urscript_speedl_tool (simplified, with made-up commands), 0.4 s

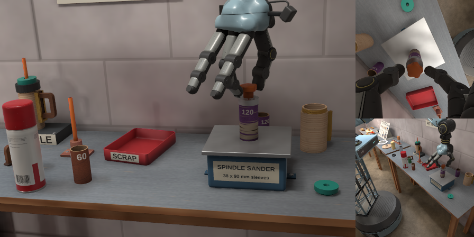R 127 223 910, 0 100 0, -73 0 -69, 40, tips 0 -33 176, 30 125 157, 0 31 178, -30 125 156. Base. Camera 424, -2 30 95, 100 6 0

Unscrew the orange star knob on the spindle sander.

speedl(in_tool([0.000, -0.002, 0.001, 0.00, 0.00, -0.15]), a=5)
rq_move(229)
set_thumb([0.000, 0.016, 0.000])
set_index([0.000, 0.000, 0.000])
set_middle([0.000, -0.017, 0.000])
set_ring([0.000, 0.000, 0.000])
set_base([0.000, 0.000, 0.000])
